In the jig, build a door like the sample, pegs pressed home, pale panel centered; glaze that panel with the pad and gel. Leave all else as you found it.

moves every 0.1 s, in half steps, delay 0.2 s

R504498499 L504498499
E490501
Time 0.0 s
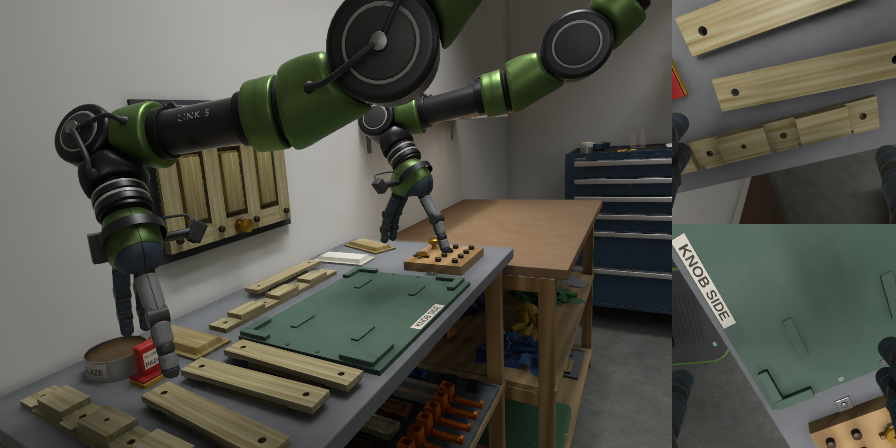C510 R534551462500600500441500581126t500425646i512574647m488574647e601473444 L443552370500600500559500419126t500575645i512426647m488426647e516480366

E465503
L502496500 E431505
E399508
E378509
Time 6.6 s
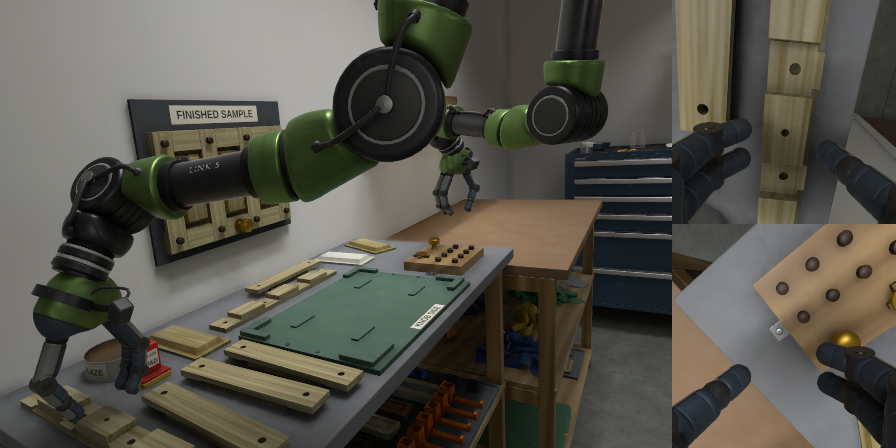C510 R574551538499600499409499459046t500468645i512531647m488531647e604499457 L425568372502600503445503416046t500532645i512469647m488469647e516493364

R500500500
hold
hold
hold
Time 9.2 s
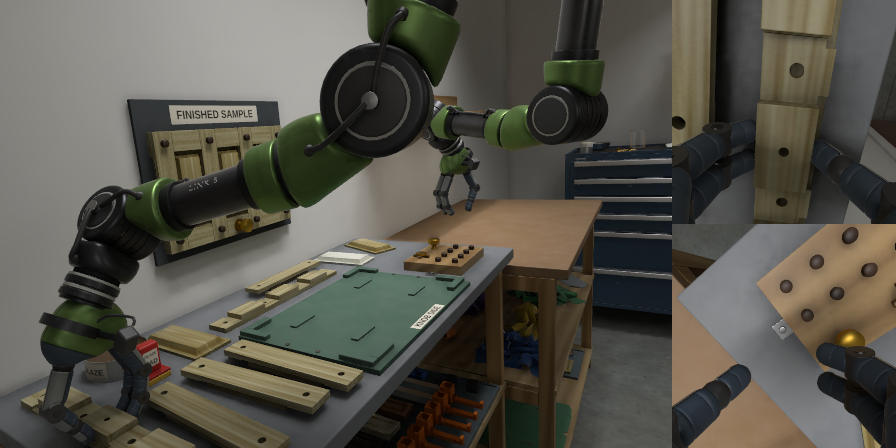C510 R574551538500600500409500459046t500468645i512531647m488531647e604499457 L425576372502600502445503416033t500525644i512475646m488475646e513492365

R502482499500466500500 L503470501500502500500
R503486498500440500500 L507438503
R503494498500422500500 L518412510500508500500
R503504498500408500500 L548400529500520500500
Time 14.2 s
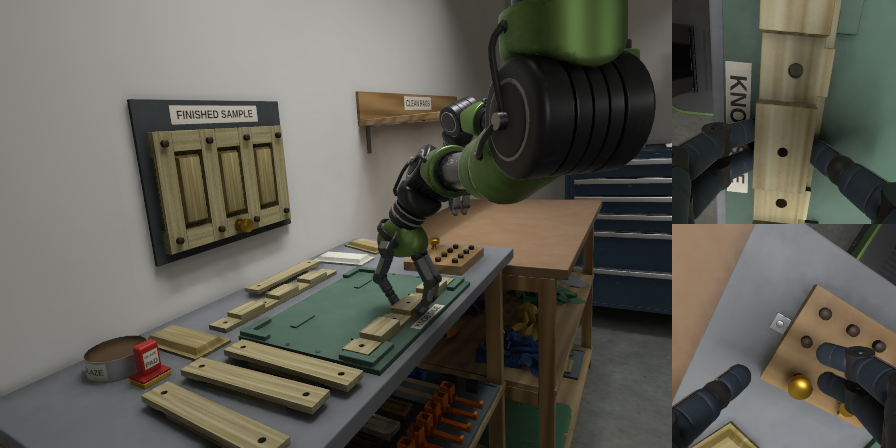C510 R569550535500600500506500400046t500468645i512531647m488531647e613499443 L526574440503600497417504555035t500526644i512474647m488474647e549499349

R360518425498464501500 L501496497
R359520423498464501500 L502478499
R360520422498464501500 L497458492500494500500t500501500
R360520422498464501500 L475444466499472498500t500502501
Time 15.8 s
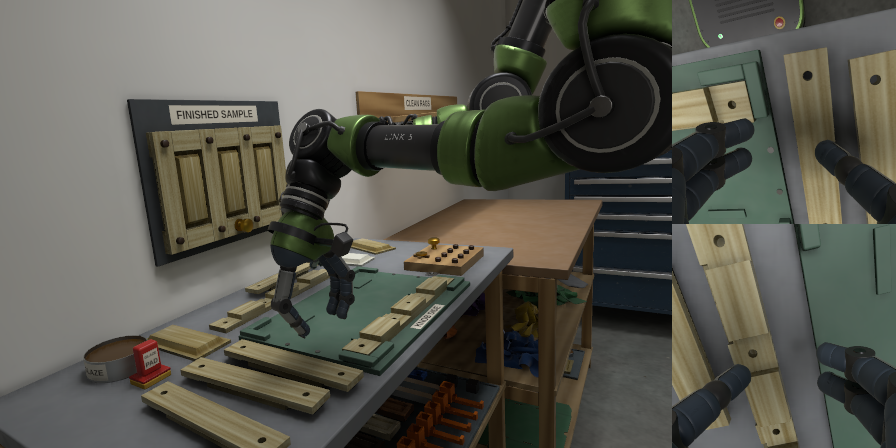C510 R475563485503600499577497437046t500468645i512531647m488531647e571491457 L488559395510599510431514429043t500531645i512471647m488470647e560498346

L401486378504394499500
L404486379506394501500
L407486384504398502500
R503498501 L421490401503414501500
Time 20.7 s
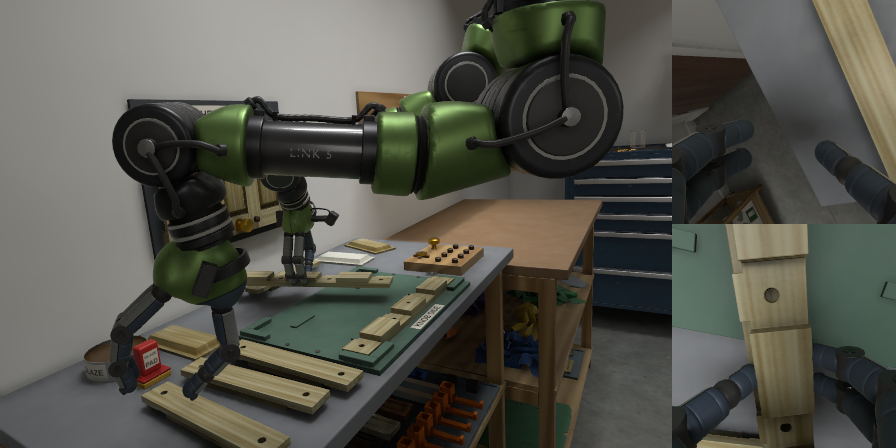C510 R479566471497600495458494409032t500476644i512525647m488524646e555482452 L452555354461590479579544543043t500531645i512471647m488470647e546499356

R524494489497606502500 L502500499518444483500
R525494491493604512500 L502498499514468488500
R523494492491602523500
R523494495493602526500
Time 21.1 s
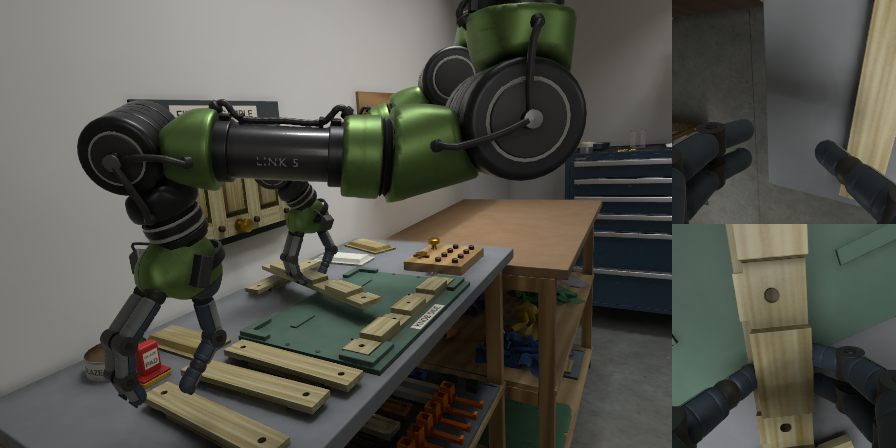C510 R483566468494600497412493453032t500476644i512525647m488524646e553481454 L452556354481595474555532577043t500531645i512471647m488470647e539499356

R518496495497602521500
R514498496499602506500
R508506497497596492500
R503518498491576479500
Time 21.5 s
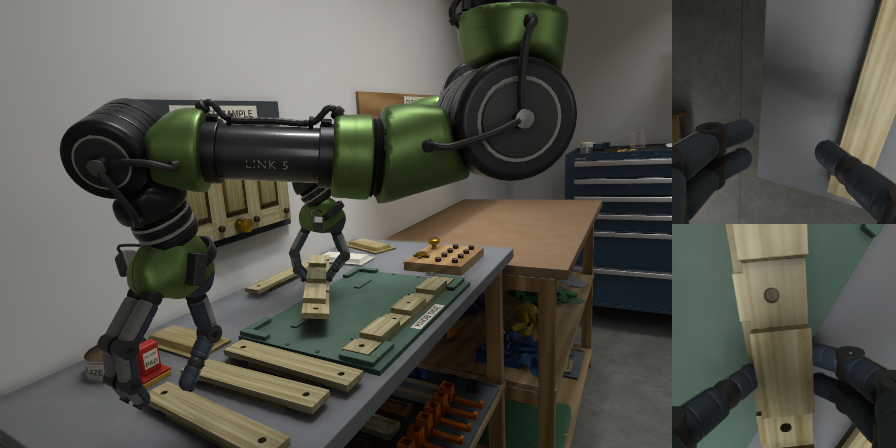C510 R486565467479598502403479513032t500476644i512525647m488524646e564487456 L453556354483595475553530580043t500531645i512471647m488470647e539499356

R501528502488552474500
R501522502490526481500
R504510502493510490500
hold
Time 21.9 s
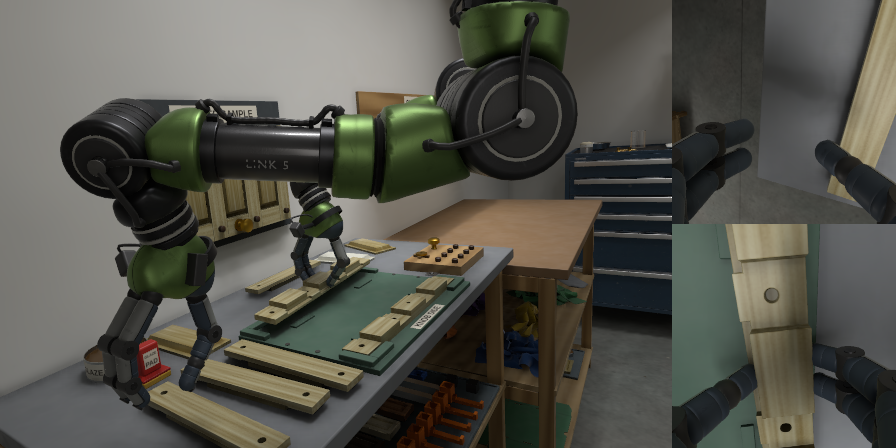C510 R486569467493600504416491554032t500476644i512525647m488524646e554481459 L452556354483595475553530579043t500531645i512471647m488470647e539499356

hold
hold
Ri500469487m500470487
hold
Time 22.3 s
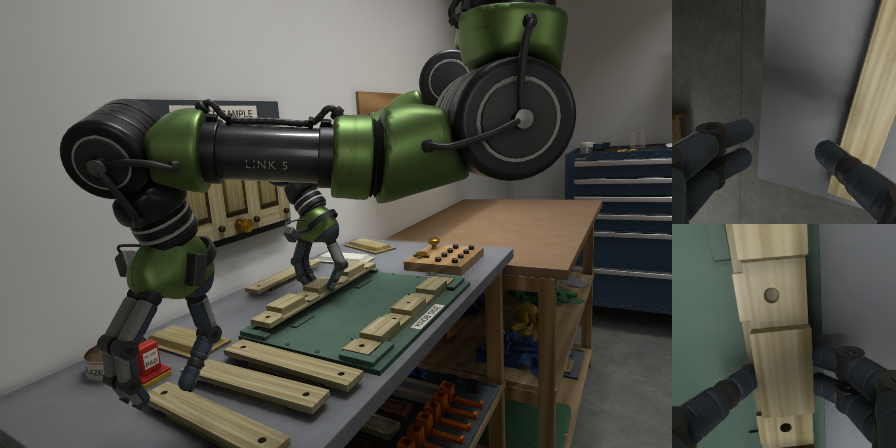C510 R487570467495600503417495556032t500476644i512525647m488524646e553480460 L452556354483595475553530579043t500531645i512471647m488470647e539499356

hold
L501498502
hold
hold
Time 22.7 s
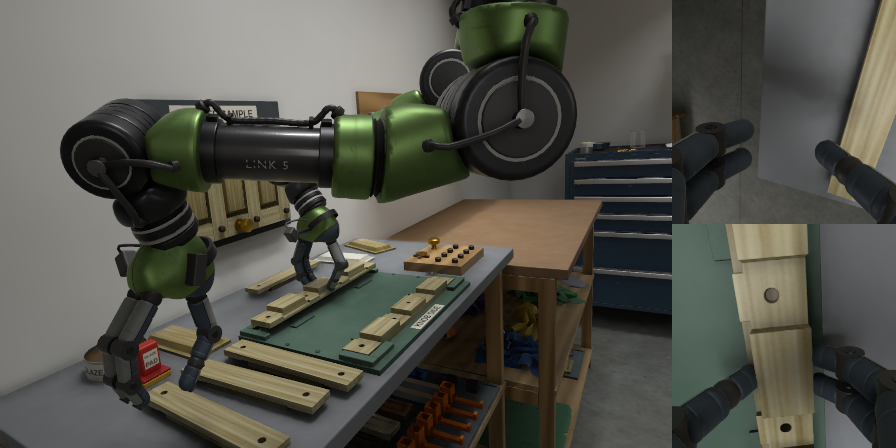C510 R486570467495600503417495555032t500476644i512524647m488524646e553480460 L452556354483595475553530579043t500531645i512471647m488470647e539499356

hold
hold
R503498498
R506500494
R507504493500498500500
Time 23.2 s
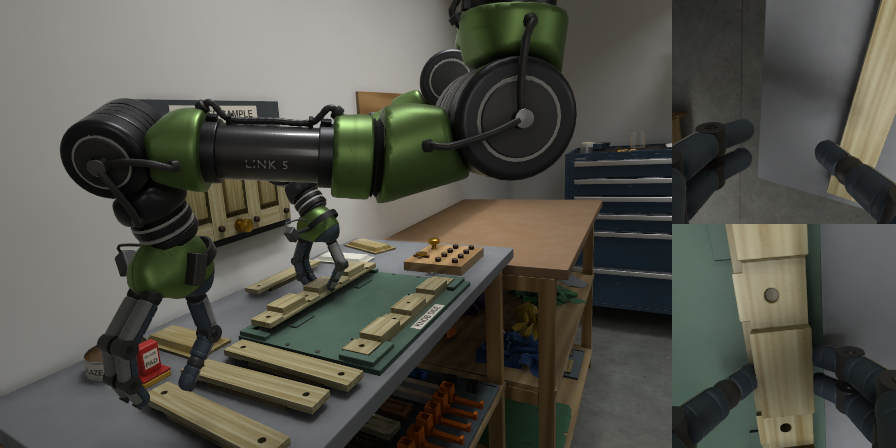C510 R486570467495600503417495555032t500476644i512524647m488524646e553480460 L452556354483595475553530579043t500531645i512471647m488470647e539499356

R506506494
R503508498
R503508501
R501508502
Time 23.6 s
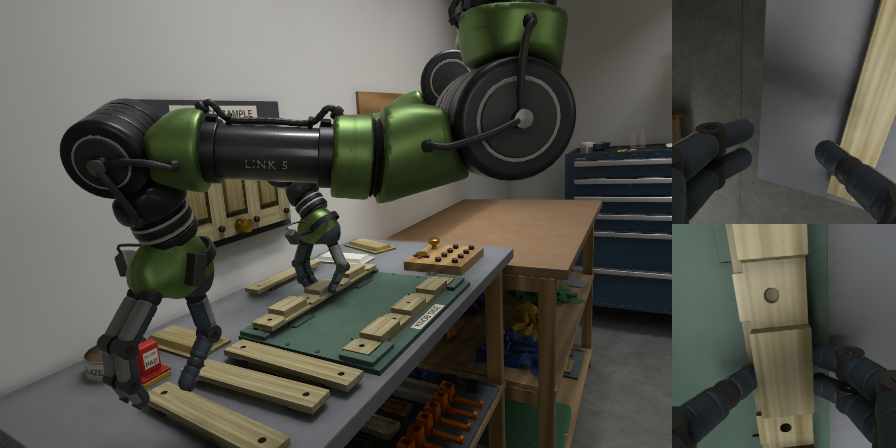C510 R487571466495600503416495555032t500476644i512524647m488524646e553481459 L452556354483595475553530579043t500531645i512471647m488470647e539499356

R498504504
R498504504
R501504502
R503506501
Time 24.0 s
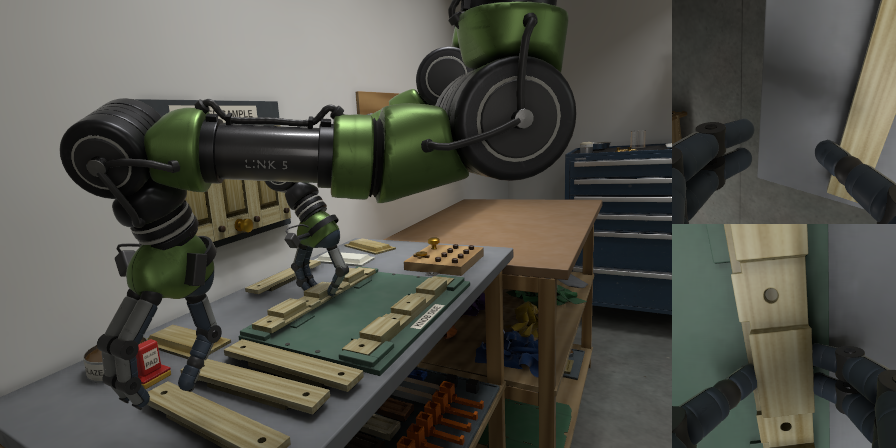C510 R486573466495600502416495555032t500476644i512524646m488524646e551479460 L452556354483595475553530579043t500531645i512471647m488470647e539499356

R504506499
R504508499
hold
hold
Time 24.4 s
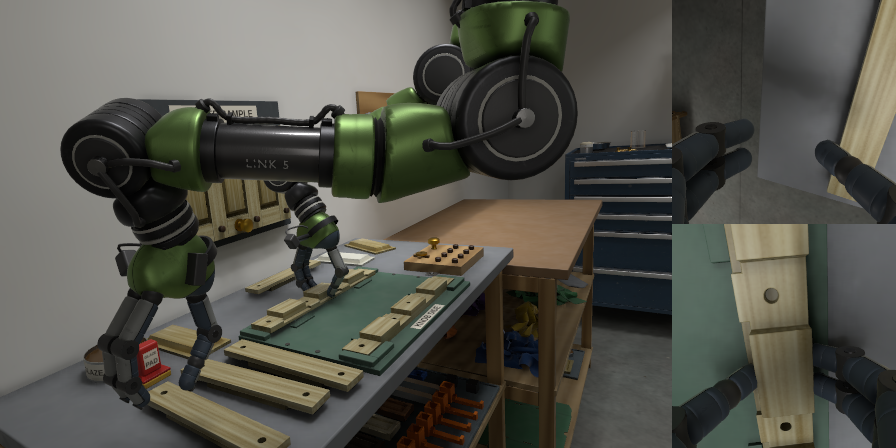C510 R486573466495600502416495555032t500476644i512524646m488524646e550478460 L452556354483595475553530579043t500531645i512471647m488470647e539499356

R501498502
hold
hold
hold
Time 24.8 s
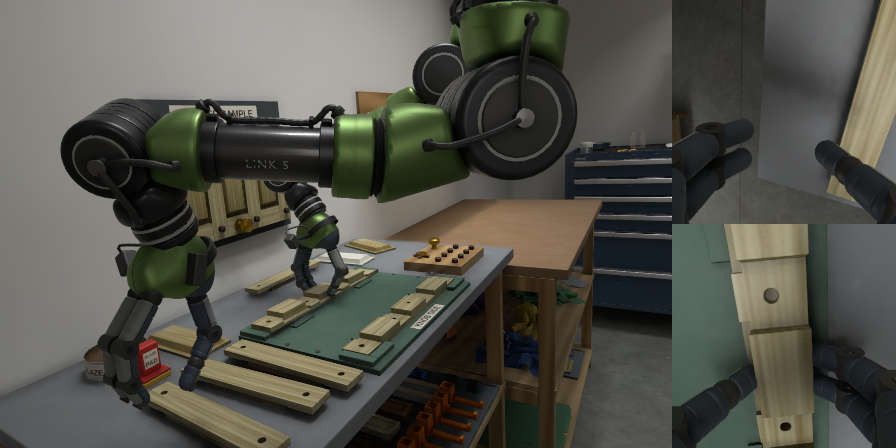C510 R486573466496600502416495555032t500475644i512524646m488524646e550478460 L452556354483595475553530579043t500531645i512471647m488470647e539499356

hold
hold
R503488501
R504478499
R504478499
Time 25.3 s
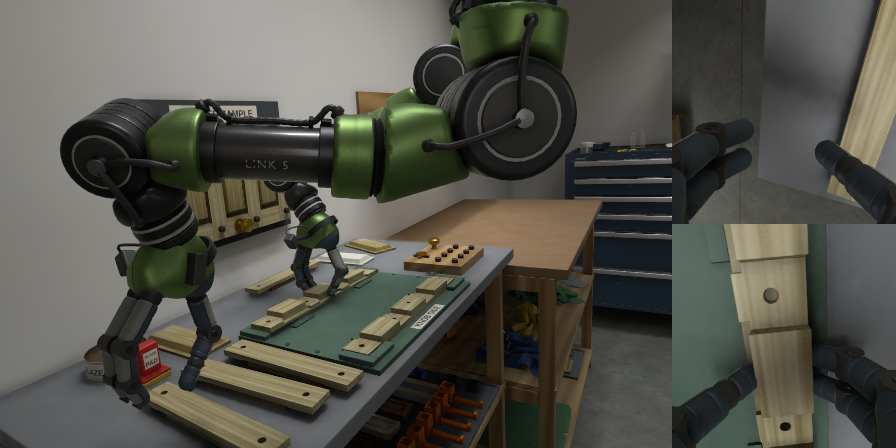C510 R486573466495600502417495555032t500475644i512524646m488524646e550478460 L452556354483595475553530579043t500531645i512471647m488470647e539499356

R506486498
hold
hold
hold
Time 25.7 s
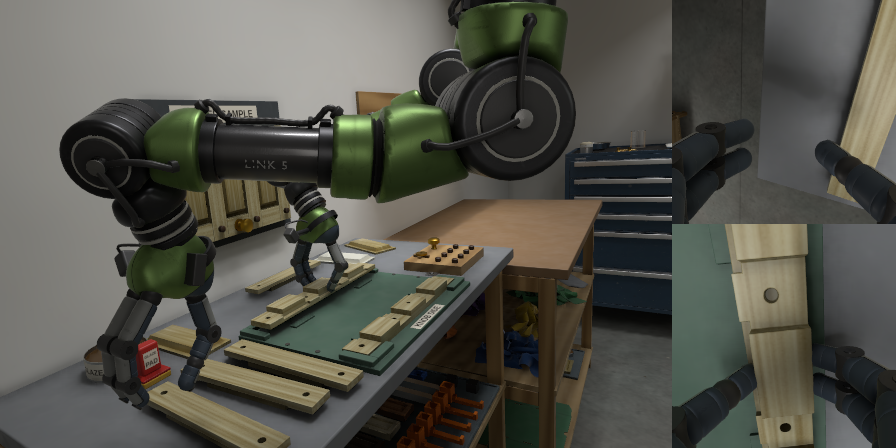C510 R486570466495600503416495555032t500475644i512524646m488524646e553480459 L452556354483595475553530579043t500531645i512471647m488470647e539499356

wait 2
R504500502
R507504500
R507508500
R506510498
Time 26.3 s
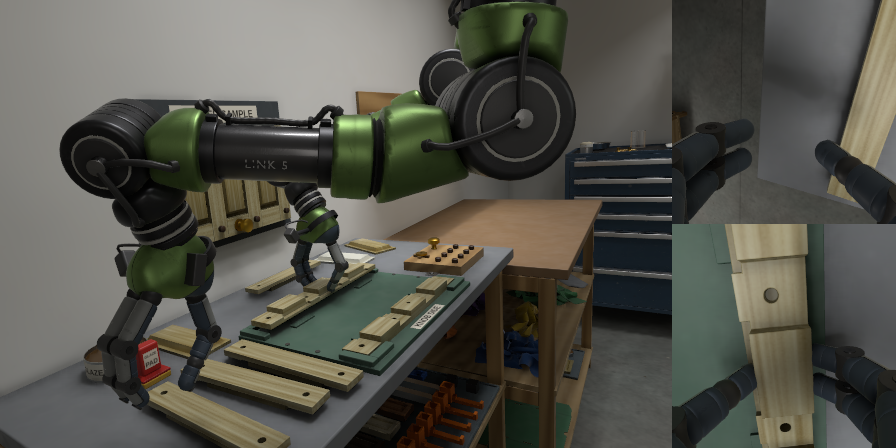C510 R486570466495600503416495555032t500475644i512524646m488524646e553480459 L452556354483595475553530579043t500531645i512471647m488470647e539499356

R502508499
R498506501
R496502505
R499504506
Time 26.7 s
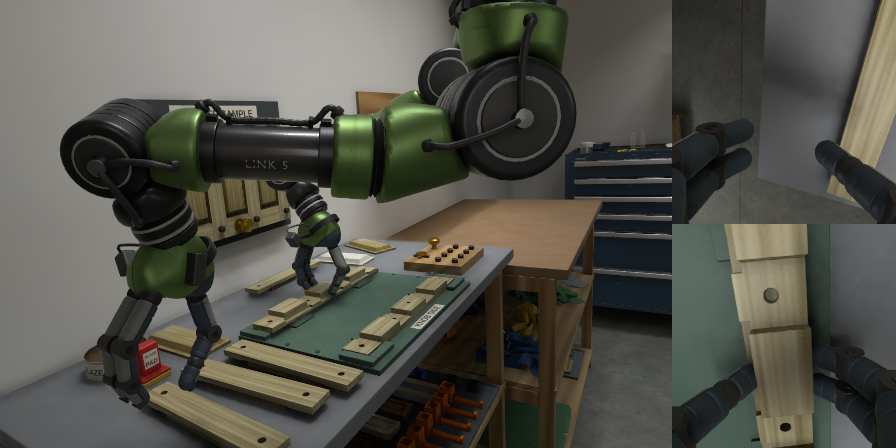C510 R487572466495600503416495555032t500475644i512524646m488524646e552479459 L452556354483595475553530579043t500531645i512471647m488470647e539499356

R502504503
R503506501500500500500
R504508499
hold
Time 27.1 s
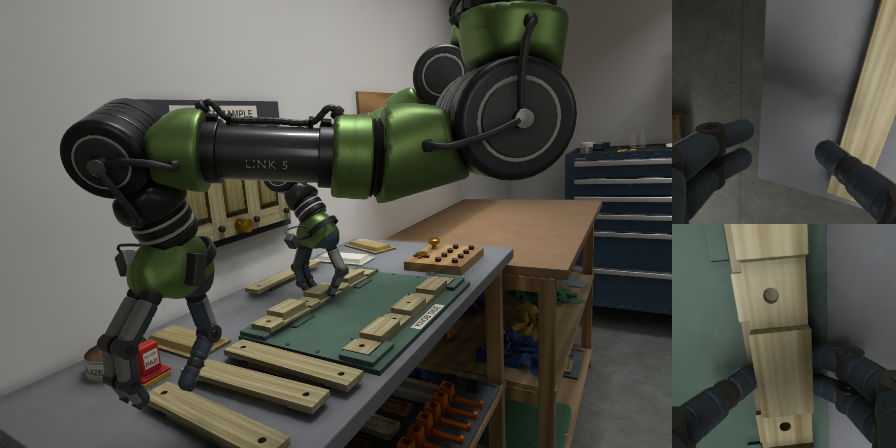C510 R486573466495600502416495555032t500475644i512524646m488524646e550478460 L452556354483595475553530579043t500531645i512471647m488470647e539499356

hold
R501498502
hold
hold
hold
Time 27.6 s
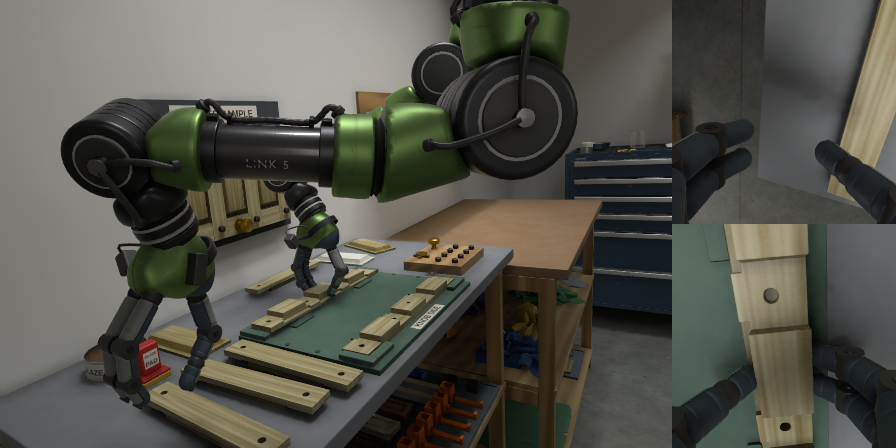C510 R486573466496600502416495555032t500475644i512524646m488524646e550478460 L452556354483595475553530579043t500531645i512471647m488470647e539499356

hold
hold
R503488501
R503478501503498501500
R503478501
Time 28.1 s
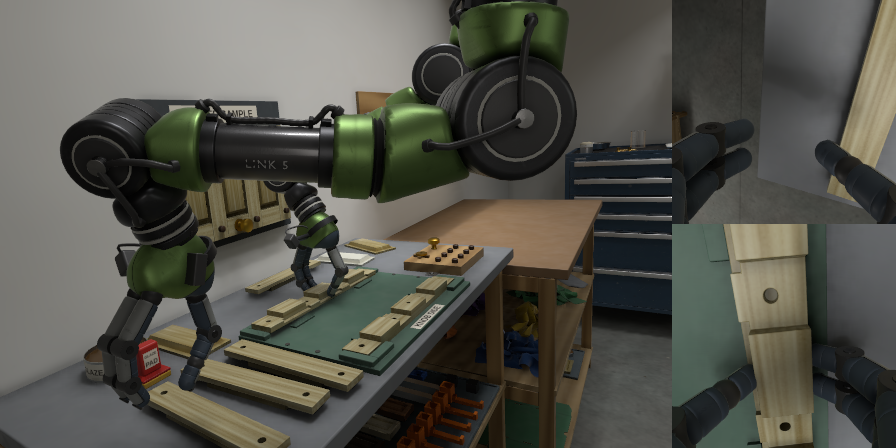C510 R486573466496600502416495555032t500475644i512524646m488524646e550478460 L452556354483595475553530579043t500531645i512471647m488470647e539499356

hold
hold
hold
hold
